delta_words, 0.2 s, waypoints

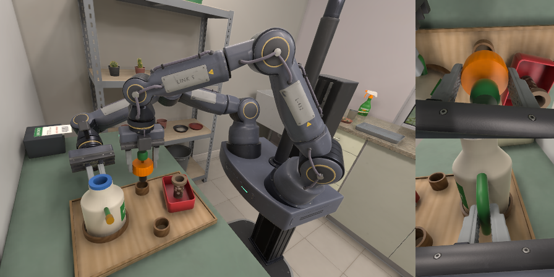R -243 393 413, 51 37 -77, -83 0 -55, 13. L -146 358 477, 0 100 0, 89 0 45, 58. Base. Camera 471, 6 46 89, 99 -13 0

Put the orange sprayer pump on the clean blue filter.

R right 0 tipaway 0 close 6 L left 5 up 42 near 12 ccw 5 close 8 B500500500
